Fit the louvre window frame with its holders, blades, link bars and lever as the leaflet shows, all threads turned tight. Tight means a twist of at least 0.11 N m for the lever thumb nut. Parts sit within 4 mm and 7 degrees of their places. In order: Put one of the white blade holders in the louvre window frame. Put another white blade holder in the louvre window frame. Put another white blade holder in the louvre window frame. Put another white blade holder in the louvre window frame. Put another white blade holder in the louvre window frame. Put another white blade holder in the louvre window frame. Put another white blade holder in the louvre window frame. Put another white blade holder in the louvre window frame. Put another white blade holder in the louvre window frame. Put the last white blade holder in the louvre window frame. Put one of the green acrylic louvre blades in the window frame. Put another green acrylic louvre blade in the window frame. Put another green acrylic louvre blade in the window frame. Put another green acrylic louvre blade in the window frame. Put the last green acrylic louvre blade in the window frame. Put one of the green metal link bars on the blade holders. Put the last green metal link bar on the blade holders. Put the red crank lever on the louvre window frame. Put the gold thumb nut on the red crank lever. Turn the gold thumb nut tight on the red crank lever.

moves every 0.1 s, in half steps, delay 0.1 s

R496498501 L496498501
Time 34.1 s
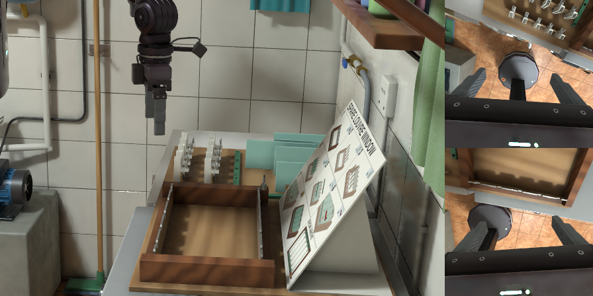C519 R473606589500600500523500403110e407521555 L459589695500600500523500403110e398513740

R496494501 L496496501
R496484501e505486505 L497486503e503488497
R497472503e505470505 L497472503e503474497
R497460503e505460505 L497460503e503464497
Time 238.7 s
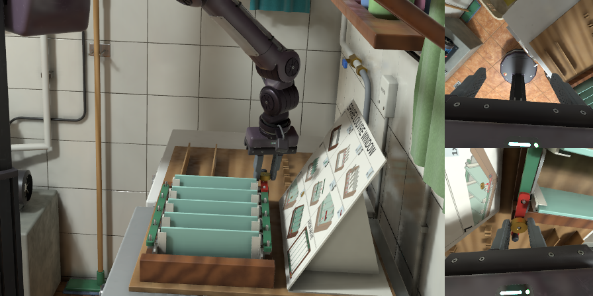C519 R533648632493596529403499477028e488531583 L468553754500600500567500426110e392477764

R496498501500550500500
R496498501500550500500
R496498501500552500500
R496498501500552500500
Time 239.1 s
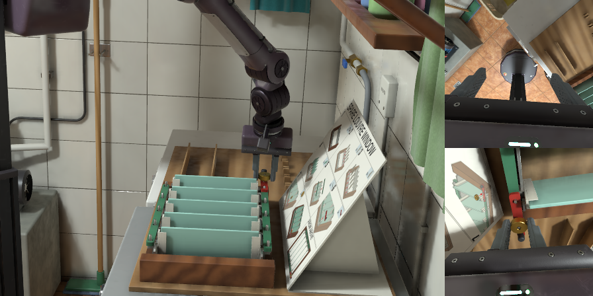C519 R533648632503596529401500513028e485528581 L467552754500600500567500426110e392477764

R496498501500550500500
R496498501500546500500
R496498501500528500500
R496498501500510500500
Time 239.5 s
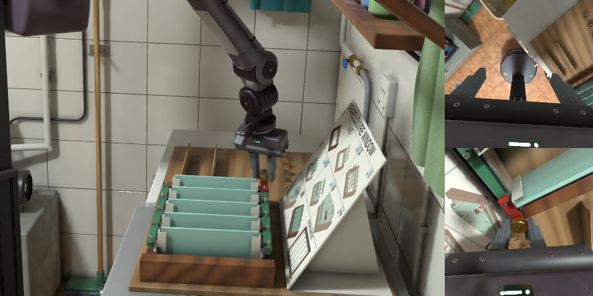C519 R533648632514596526413500549028e484527579 L468553754500600500567500426110e392477764

hold
hold
R496498501500500500510
R496498501500500500506
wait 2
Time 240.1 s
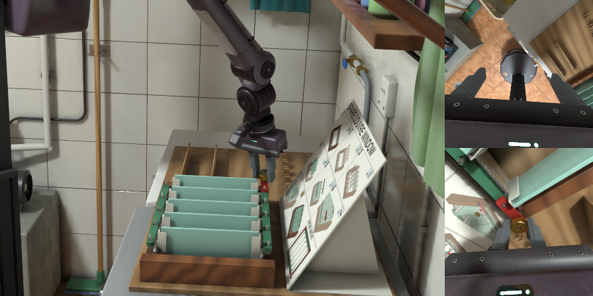C519 R533648632515596525415500553028e483527579 L468553754500600500567500426110e392477764

hold
hold
R498498501494476502500
R498498501485434504500
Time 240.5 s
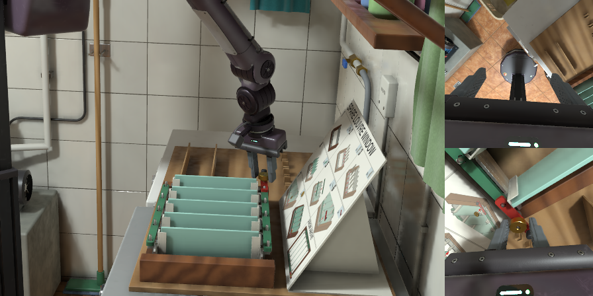C519 R533648632515596525415499553034e484527579 L467553754500600500567500426110e392477764

R498498501476408504500
R498498501474400503500
R498496501475398499500
R496494501475398492500
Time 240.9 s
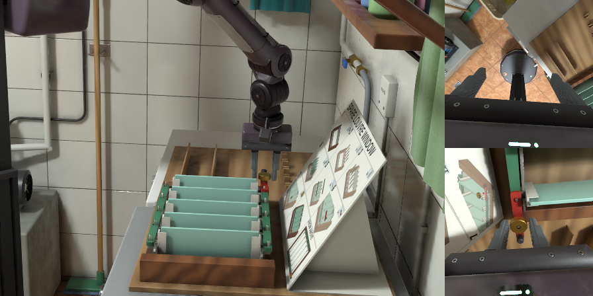C519 R533648632500599514400501494034e489531584 L468553754500600500567500426110e392477764

R496494499481420491466
R496496499490462494500
hold
hold
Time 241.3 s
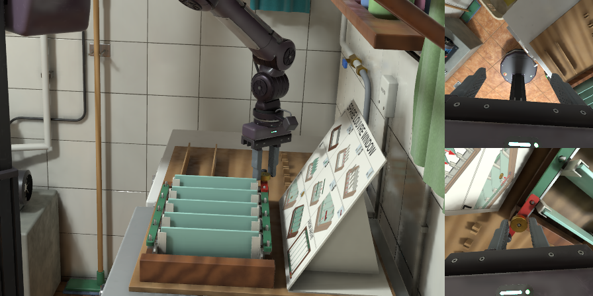C519 R533648632500600500419500442034e492533587 L467553754500600500567500426110e392477764

hold
hold
hold
hold
R498500501500546500500
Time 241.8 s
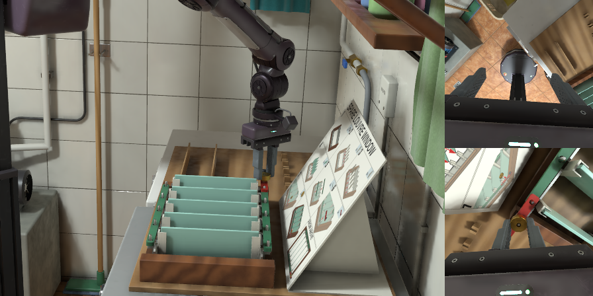C519 R532648632500600500419500442026e492533588 L467553754500600500567500426110e392477764

R498500501500594500500
R498500501500608500500
R498500499500608500500
R498500499500608500500
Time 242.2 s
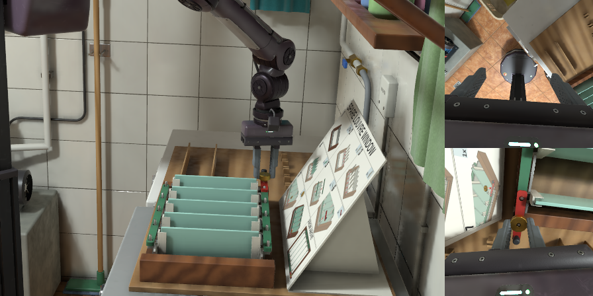C519 R533648632500600500400500493026e492534588 L468553754500600500567500426110e392477764

R496500499500608500500
R496500499500608500500
R494500500500608500500
R494500500500608500500
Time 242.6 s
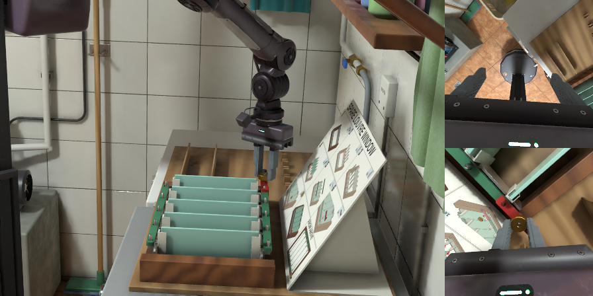C519 R533648632500600500428500569026e492534588 L468553754500600500567500426110e392477764

R494500502502610499500
R492500502502610499500e507498504
R492500502500608500500
R493500504501608502500
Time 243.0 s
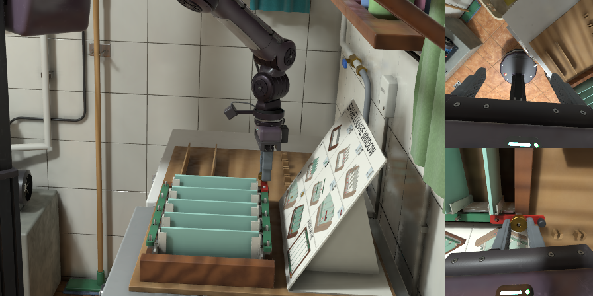C519 R533648632501600500504500600026e492534588 L468552754500600500567500426110e392476764

R493500504502608501500
R493500504502608499500
R493500506502608499500
R493500506502608501500
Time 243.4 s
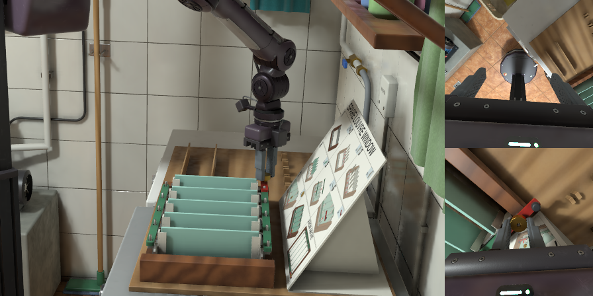C519 R533648631501600500576500565026e492534588 L468552754500600500567500426110e392476764

R495500505502608501500
R496500507502608499500
R496500507502608499500
R498500507502608499500
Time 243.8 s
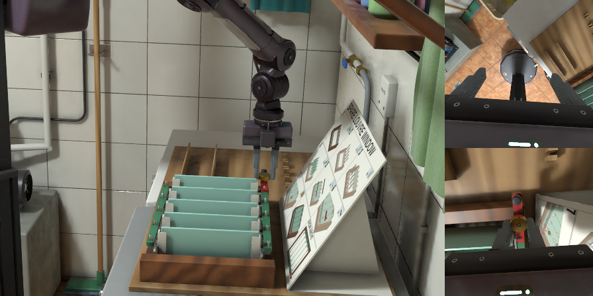C519 R533648631500600499599500487026e492534588 L467552754500600500567500426110e392476764

R498500507502608499500
R498500507502608499500
R500500506502600499500
R499500504502562499500
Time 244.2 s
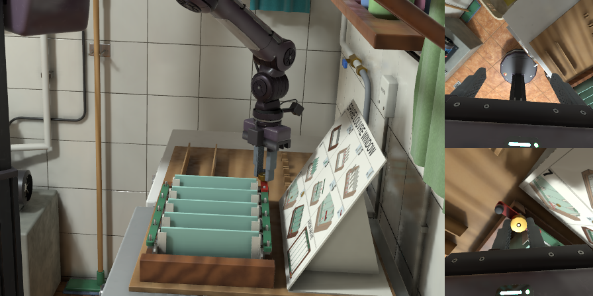C519 R532648632500600499557500418026e492534588 L467552754500600500567500426110e392477764

R499500504501522498500
hold
hold
R498498501500500500500
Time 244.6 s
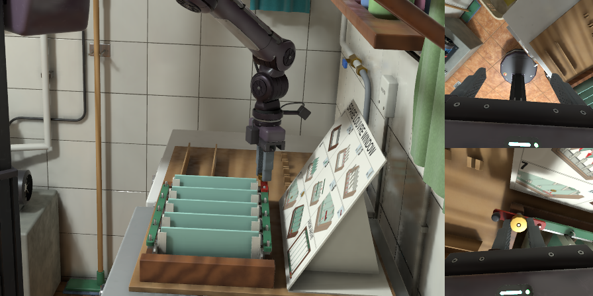C519 R532648632500600500532500405026e492534587 L467553754500600500567500426110e392477764

hold
hold
hold
R498498501500500500500
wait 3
R498498499500500500510
R498498499500500500508
hold
hold
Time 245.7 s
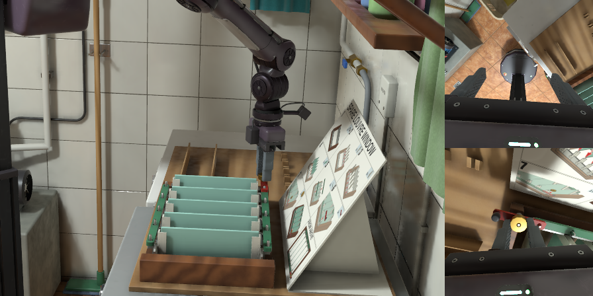C519 R532648632500600500531500405026e492534587 L468553754500600500567500426110e392476764

hold
R496498501502470499500
R497500505502428499500
R499500504499404498500
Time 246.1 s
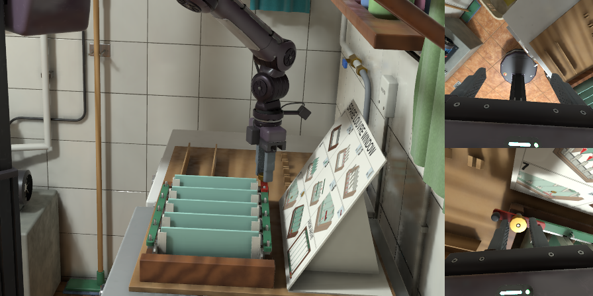C519 R532648632500600500540500408034e492534587 L468553754500600500567500426110e392476764

R499498502499398498500
R496498501500398500500
R496498499500398500500
R498498499500398500500
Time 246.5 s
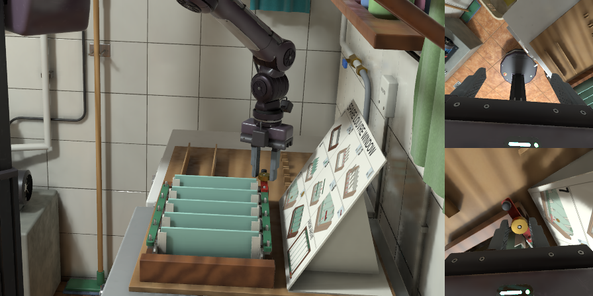C519 R533648632500600500592500461034e492534587 L468553754500600500567500426110e392476764

R498498499499398498500
R496498501499398498500
R496498501500398500500
R498498501500398500500
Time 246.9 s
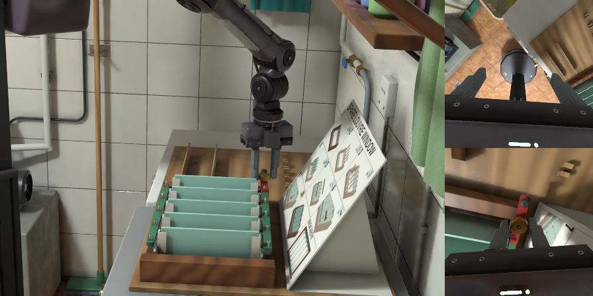C519 R533648632500600500593500537034e492534587 L468553754500600500567500426110e392476764

R498498499500398500500
R498498499499398498500
R496498501499398498500
R496498501500398500500
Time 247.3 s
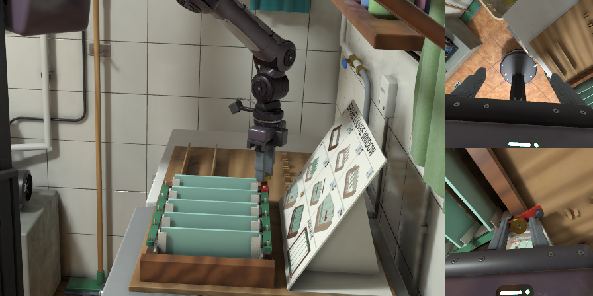C519 R533648632500600500539500592034e492534587 L468553754500600500567500426110e392476764

R498498501500398500500
R498498499500398500500
R498498499500398500500
R498498501500398500500
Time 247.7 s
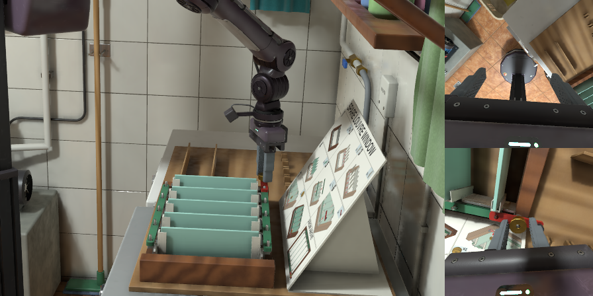C519 R533648632500600500463500593034e492534587 L468553754500600500567500426110e392476764

R496496501500398500466
R496496501500426500500
R498498499499468498500
hold
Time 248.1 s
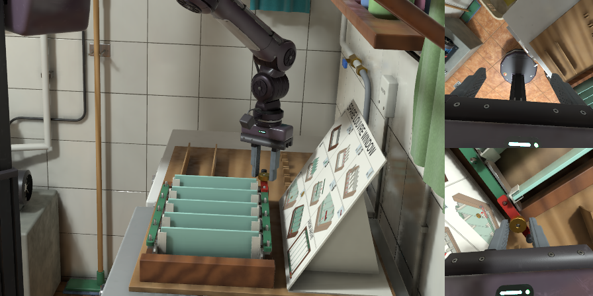C519 R533648632500600500412500547034e492535588 L468553754500600500567500426110e392476764

R496498499500500500500
hold
hold
hold
R496498501502544499500
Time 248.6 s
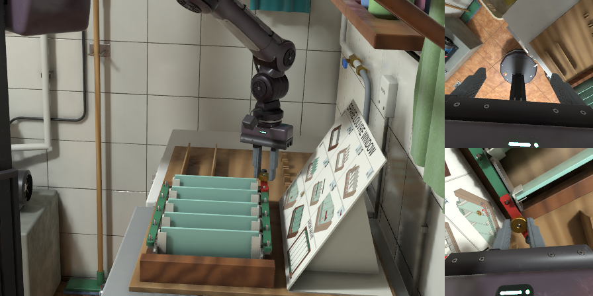C519 R533648632501600500410501544026e492534587 L468553754500600500567500426110e392476764

R496498501502588499500
R496498501500604500500
R494498502500606500500
R494498502502606499500
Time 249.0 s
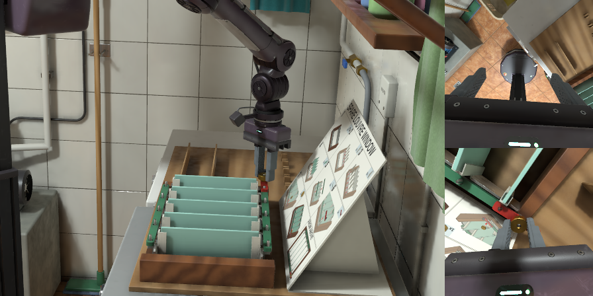C519 R533648632500600500445501584026e492535587 L468553754500600500567500426110e392476764

R494498502502604499500
R494498502501604502500
R494498502502604501500
R494498502502604499500
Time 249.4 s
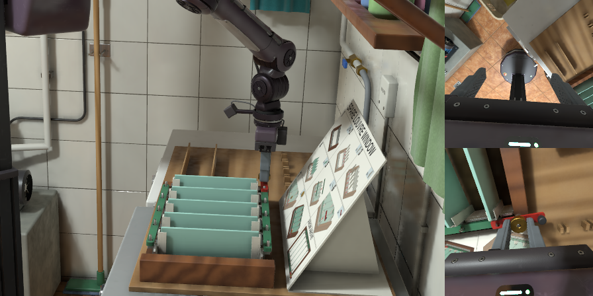C519 R533648632500600500523500597026e492535587 L468553754500600500567500426110e392476764

R495498504500606500500
R495498504500606500500
R495498504502604499500
R495498504502604499500
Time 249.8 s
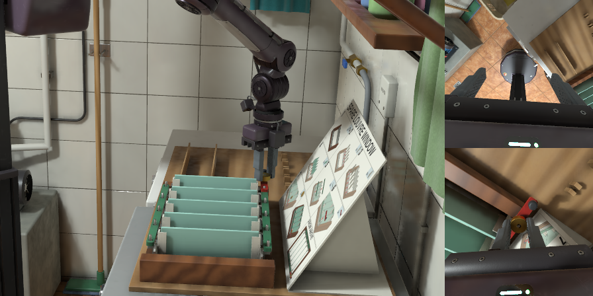C519 R533648632500600500586500551026e491535587 L468552754500600500567500426110e392476764

R495498504502606499500
R497498503502604499500
R497498503502604499500
R497498503502606499500
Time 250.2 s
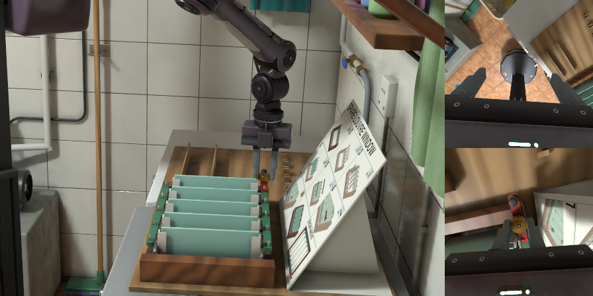C519 R533648632500600500596500473026e491535587 L468553754500600500567500426110e392476764

R497498503502604499500
R497498503500604500500
R497498503500606500500
R497498503502606499500
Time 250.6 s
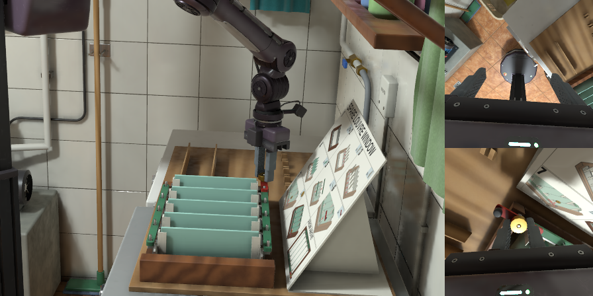C519 R533648632500600500548500412026e491536587 L468552754500600500567500426110e392476764

R497498503500604500500
R497498503500604500500
R497498503499598498500
R496498501499560498500
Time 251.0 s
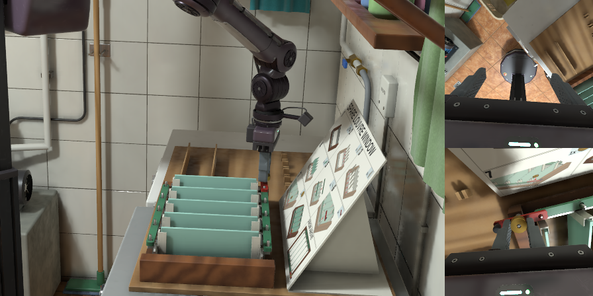C519 R533648632500600500469500405026e491536587 L468553754500600500567500426110e392476764

R496498501500520500500
hold
hold
R496498501500500500510
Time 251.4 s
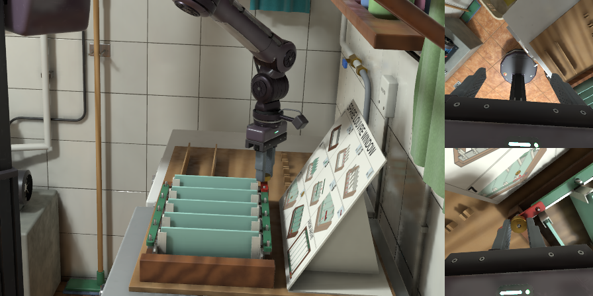C519 R533648632500600500445500417026e491536587 L468553754500600500567500426110e392476764

R496498501500500500508
hold
hold
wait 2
R498498499500476500500
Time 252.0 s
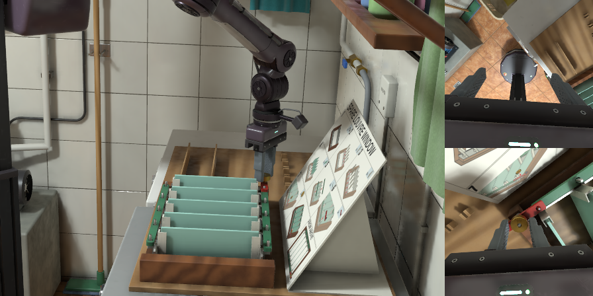C519 R532648632500600500445500417034e491536587 L467553754500600500567500426110e392476764

R498498499500434500500
R498498499500406500500
R498498501500398500500
R498498501500398500500
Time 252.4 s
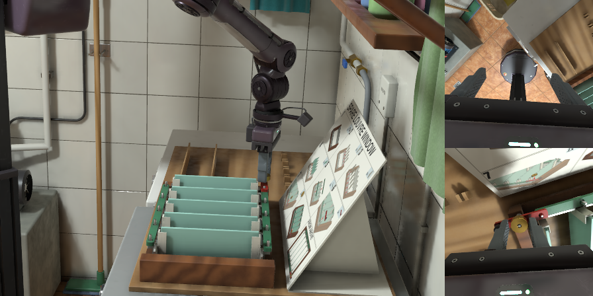C519 R533648632500600500484500401034e491536587 L468553754500600500567500426110e392476764

R496498501499398498500
R496498501501398498500
R498498499500398500500
R498498499500398500500
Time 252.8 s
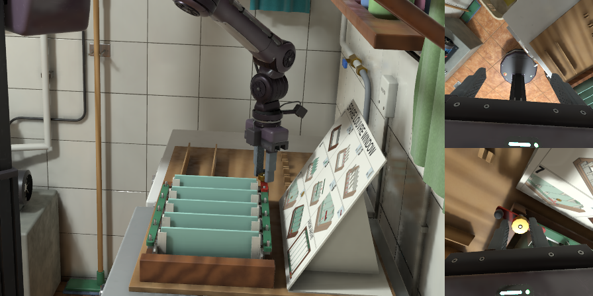C519 R533648632500600500559500419034e491536587 L468553754500600500567500426110e392476764

R498498501500398500500
R498498501500398500500
R496498501500398500500
R496498499499398498500
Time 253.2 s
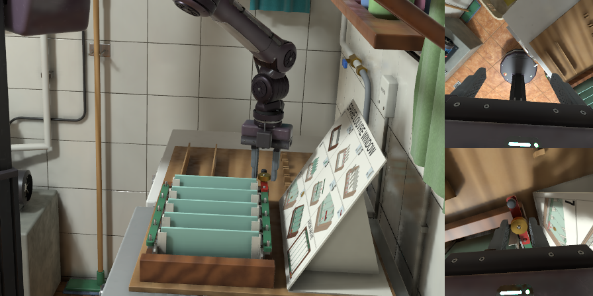C519 R533648632500600500599500485034e491536587 L468553754500600500567500426110e392476764

R496498499499398498500
R498498499500398500500
R498498499500398500500
R498498501500398500500
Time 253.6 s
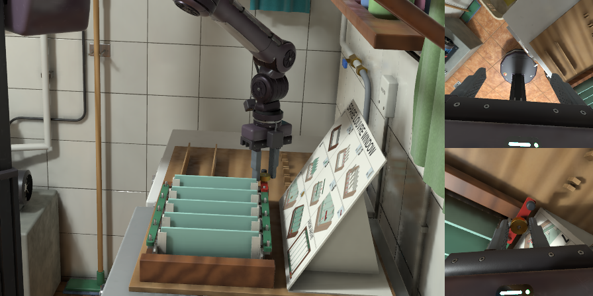C519 R533648632500600500581500559034e491536587 L467553754500600500567500426110e392476764

R496496501499398498500
R496496501499398498500
R498498501500398500500
R498498501500398500500
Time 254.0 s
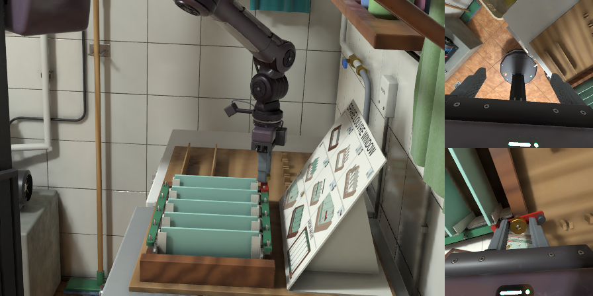C519 R533648632500600500516500599034e491536587 L468553754500600500567500426110e392476764

R498498499500398500500
R498498499500398500500
R496498501500398500500
R496498501500422500466
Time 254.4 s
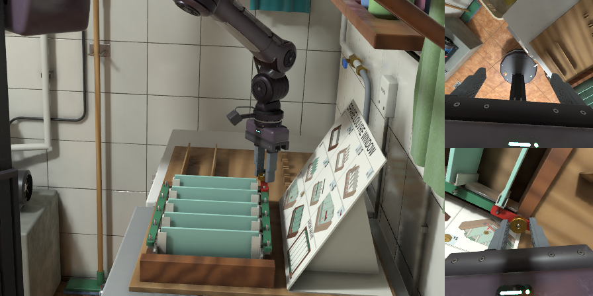C519 R533648632500600500441500581034e491536587 L468553754500600500567500426110e392476764

R496498499500462500500
hold
hold
R496498501
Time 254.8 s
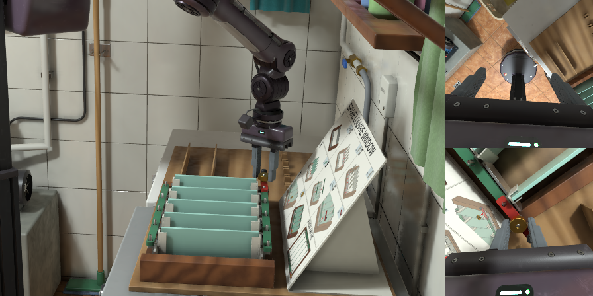C519 R533648632500600500416500555027e491536587 L468553754500600500567500426110e392476764

hold
hold
hold
R496498501500544500500
R496498501500588500500
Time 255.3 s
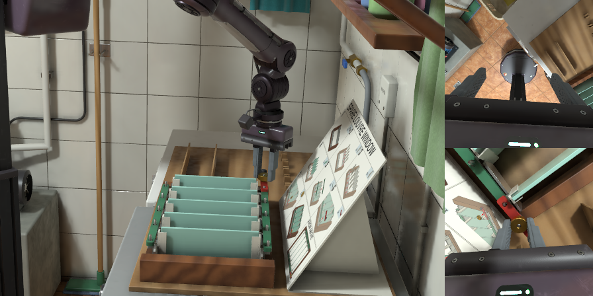C519 R533648632500600500419500559026e491536587 L468553754500600500567500426110e392476764

R496498501500602500500
R496498501500602500500
R496498501500602500500
R496498501500602500500
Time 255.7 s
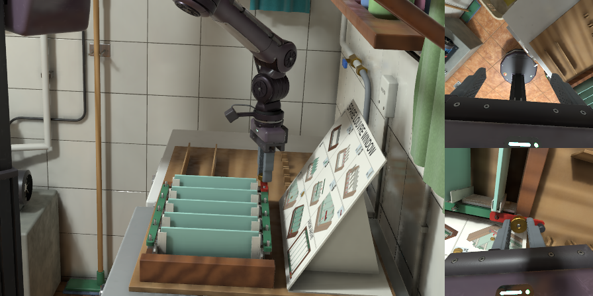C519 R533648632500600500483500599026e491536587 L468553754500600500567500426110e392476764

R494498502500604500500
R494498502500604500500
R494498502500602500500e505500505
R495498504500602500500
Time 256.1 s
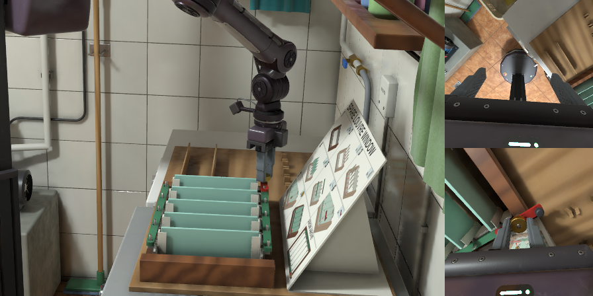C519 R533648632500600500558500581026e491536587 L468553754500600500567500426110e392476764

R497498503500602500500
R497498503500602500500
R497498503500602500500
R497498503500604500500
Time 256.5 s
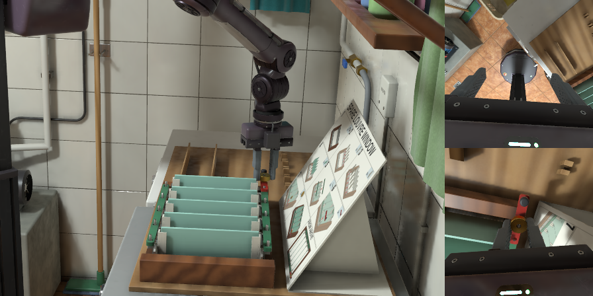C519 R533648632500600500599500516026e491536587 L468552754500600500567500426110e392477764

R497498503500604500500
R497498503500602500500
R497498503500602500500
R497498503500602500500
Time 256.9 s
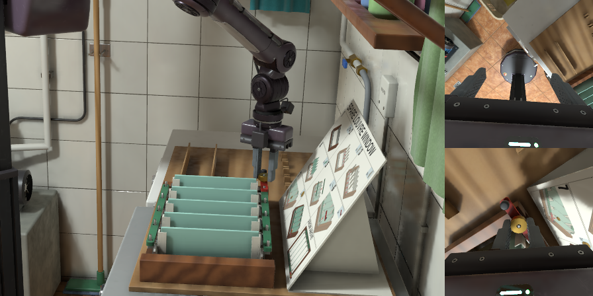C519 R533648632500600500581500441026e491536587 L468553754500600500567500426110e392477764

R497498503500602500500
R497498503500604500500
R499498502500604500500
R499500502500602500500
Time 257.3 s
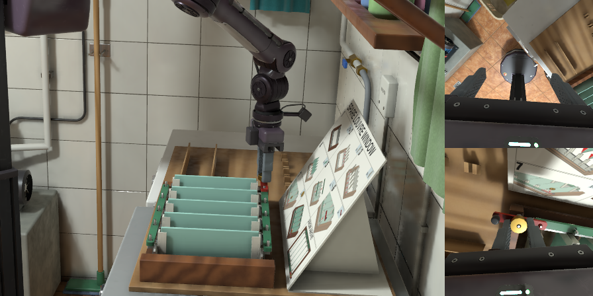C519 R533648632500600500515500401026e491536587 L468553754500600500567500426110e392477764

R499500502500602500500
R499500502500596500500
R498500501500560500500
hold
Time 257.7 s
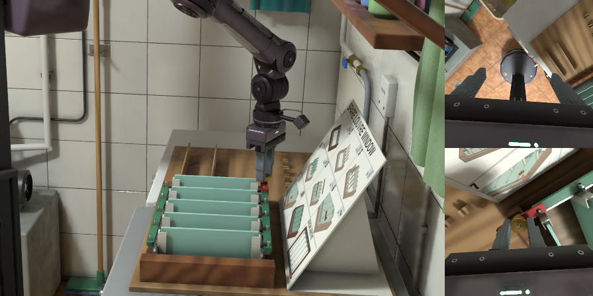C519 R533649632500600500446500416026e491537587 L467552754500600500567500426110e392477764

hold
R498498501500500500500
hold
hold
R498498501500500500510
R498498501500500500508
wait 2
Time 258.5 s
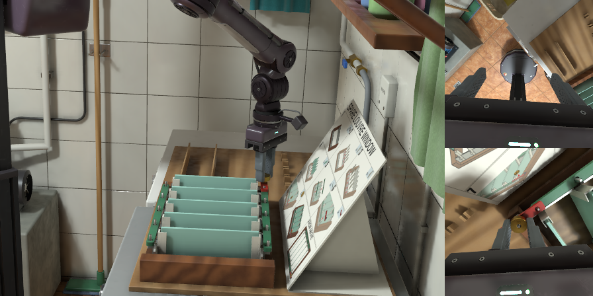C519 R533649632500600500443500418026e491537587 L467553754500600500567500426110e392477764

hold
hold
R496498499500492500500
R496498499500456500500
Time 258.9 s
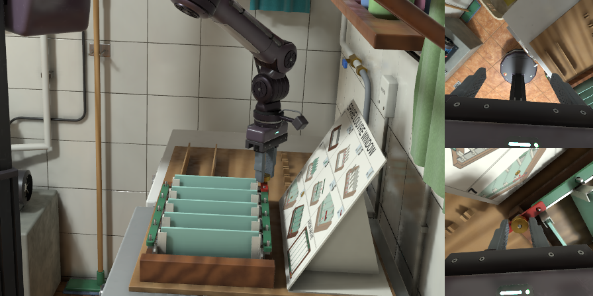C519 R533649632500600500443500418034e491537587 L468553754500600500567500426110e392477764

R496498499499418498500
R496498501499400498500
R498498501500398500500
R498498501500398500500
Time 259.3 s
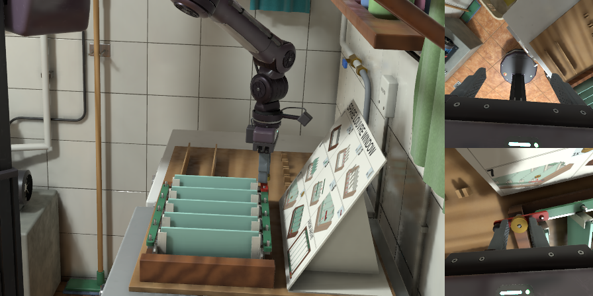C519 R532649632500600500492500400034e491536587 L468552754500600500567500426110e392477764

R498498499500398500500
R498498499500398500500
R498498501500398500500
R496498501500398500500
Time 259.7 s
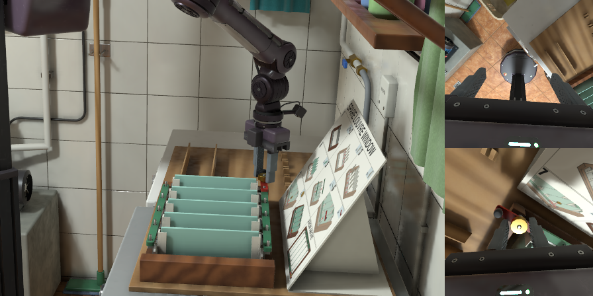C519 R533649632500600500565500424034e491536587 L468553754500600500567500426110e392477764

R496498501500398500500
R496498499499398498500
R496498499499398498500
R498498499500398500500
